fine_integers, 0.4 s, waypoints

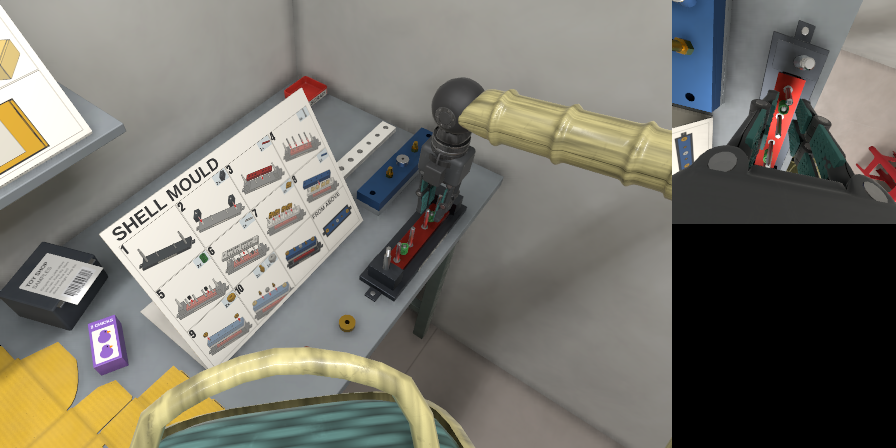R 731 -68 76, -1 1 -100, -44 -90 0, 26. Camera 83 -3 778, 62 13 -78, 20 -98 0
73072,-6784,7579,-30561,7086,106,2551

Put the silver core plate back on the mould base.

77398,-4188,13499,-30541,7084,97,6889
